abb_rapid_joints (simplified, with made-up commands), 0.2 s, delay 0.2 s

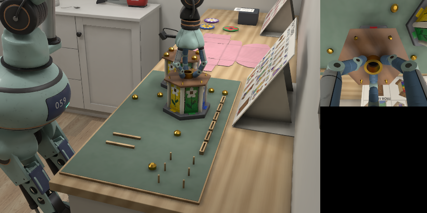R joints -14 29 98 -3 46 -43, 486 122 147, -1 -1 -100, 52 85 -1, 31, tips 0 -24 147, 21 12 147, -20 11 146. Torso joints 286. Base. Camera 767 -1017 634, -28 84 -46, 95 32 0
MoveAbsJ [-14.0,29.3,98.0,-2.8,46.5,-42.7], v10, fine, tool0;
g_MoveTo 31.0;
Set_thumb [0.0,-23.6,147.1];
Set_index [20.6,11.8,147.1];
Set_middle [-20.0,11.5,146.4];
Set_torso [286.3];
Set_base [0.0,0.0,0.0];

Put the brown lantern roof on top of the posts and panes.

MoveAbsJ [-14.0,29.3,98.0,-2.7,46.5,-42.7], v10, fine, tool0;
g_MoveTo 44.2;
Set_thumb [0.0,-30.6,147.0];
Set_index [26.2,15.1,146.1];
Set_middle [-25.9,14.6,146.4];
Set_base [-0.1,0.2,0.0];
